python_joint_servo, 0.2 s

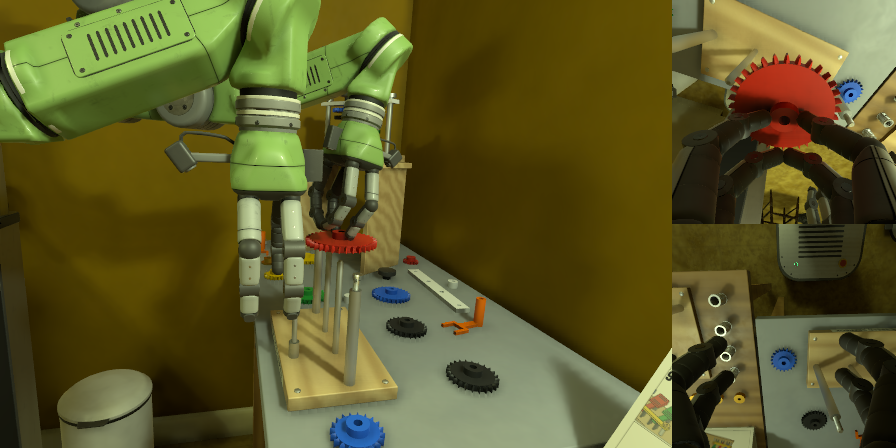R joints -1 -67 83 99 63 -152 -26, 301 -196 196, 0 0 -100, 0 100 0, 100, tips 18 -58 146, 18 58 146, -18 58 146, -18 -58 146. L joints -29 -10 86 34 87 -165 -141, 410 -37 221, -23 -7 -97, 34 -94 -1, 22, tips 18 18 146, 18 -19 146, -18 -6 142, -18 6 142. Torso joints 785. Base. Camera 272 -577 335, 25 95 -20, 97 -24 5
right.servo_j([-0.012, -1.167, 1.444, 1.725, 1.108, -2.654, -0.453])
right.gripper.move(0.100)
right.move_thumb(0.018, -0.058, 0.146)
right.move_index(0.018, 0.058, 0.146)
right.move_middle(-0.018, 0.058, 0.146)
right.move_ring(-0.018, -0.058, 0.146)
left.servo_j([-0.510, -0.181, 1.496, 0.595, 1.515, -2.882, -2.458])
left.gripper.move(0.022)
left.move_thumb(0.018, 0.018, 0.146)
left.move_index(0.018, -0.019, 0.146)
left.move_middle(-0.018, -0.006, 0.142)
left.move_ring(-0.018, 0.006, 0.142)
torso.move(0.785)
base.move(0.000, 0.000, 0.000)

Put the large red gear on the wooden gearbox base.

right.servo_j([-0.012, -1.168, 1.444, 1.726, 1.108, -2.654, -0.453])
right.move_index(0.018, 0.058, 0.147)
right.move_middle(-0.018, 0.058, 0.147)
right.move_ring(-0.018, -0.057, 0.147)
left.servo_j([-0.531, -0.141, 1.459, 0.564, 1.513, -2.881, -2.572])
left.gripper.move(0.007)
left.move_thumb(0.018, 0.006, 0.142)
left.move_index(0.018, 0.001, 0.138)
left.move_middle(-0.018, -0.001, 0.139)
left.move_ring(-0.018, 0.001, 0.140)
